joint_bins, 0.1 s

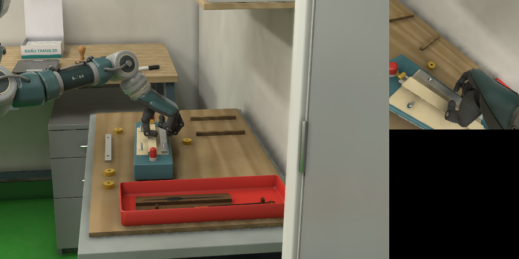R joints 11 43 -27 109 23 -64 36, 506 -217 63, -1 1 -100, 100 1 -1, 12, tips 18 27 107, 18 63 108, 7 45 63, -10 43 56, -22 42 51. Torso joints 792. Base. Camera 414 -1785 623, 10 94 -32, 99 -11 0

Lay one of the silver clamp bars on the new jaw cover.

130 139 123 129 150 142 103 49 128 128 128 128 130 128 128 128 131 128 127 129 128 128 129 128 128 128 128
